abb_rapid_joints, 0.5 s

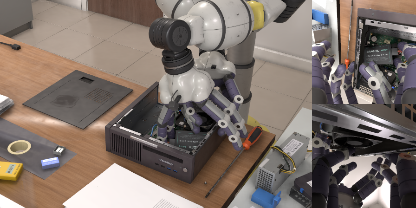R joints 87 -12 -110 64 30 -40 -9, 901 366 106, 73 47 -50, -56 82 -4, 51, tips 29 -38 235, 29 39 235, -29 38 235, -29 -38 234. L joints 80 5 -59 26 -136 105 -61, 941 367 78, -13 30 -95, 24 -92 -32, 202, tips 29 116 234, 29 -115 234, -29 -115 235, -29 116 234. Torso joints 590. Camera 1924 924 930, -67 -50 -55, -61 79 2
T_ROB_R: MoveAbsJ [87.1,-11.8,-110.0,64.3,30.3,-40.2,-8.9], vmax, fine, tool0;
T_ROB_R: g_MoveTo 51.3;
T_ROB_R: Set_thumb [29.3,-37.5,234.5];
T_ROB_R: Set_index [29.5,39.4,235.1];
T_ROB_R: Set_middle [-29.5,37.7,234.6];
T_ROB_R: Set_ring [-29.5,-37.5,234.1];
T_ROB_L: MoveAbsJ [80.0,5.5,-59.4,25.9,-135.9,105.4,-60.8], vmax, fine, tool0;
T_ROB_L: g_MoveTo 201.7;
T_ROB_L: Set_thumb [29.5,116.2,234.1];
T_ROB_L: Set_index [29.5,-115.1,234.5];
T_ROB_L: Set_middle [-29.5,-115.0,234.8];
T_ROB_L: Set_ring [-29.5,116.1,234.0];
Set_torso [590.1];

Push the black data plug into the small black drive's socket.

T_ROB_R: MoveAbsJ [87.0,-11.7,-110.3,63.9,30.4,-40.2,-9.2], vmax, fine, tool0;
T_ROB_R: g_MoveTo 36.0;
T_ROB_R: Set_thumb [30.7,-40.8,235.3];
T_ROB_R: Set_index [29.5,27.0,232.4];
T_ROB_R: Set_middle [-29.5,37.9,234.7];
T_ROB_R: Set_ring [-29.5,-37.4,234.2];
T_ROB_L: MoveAbsJ [80.6,3.0,-61.7,21.2,-137.9,105.0,-62.0], vmax, fine, tool0;
T_ROB_L: g_MoveTo 190.6;
T_ROB_L: Set_thumb [28.6,103.1,238.0];
T_ROB_L: Set_middle [-29.5,-115.3,234.2];
T_ROB_L: Set_ring [-29.5,108.9,236.9];
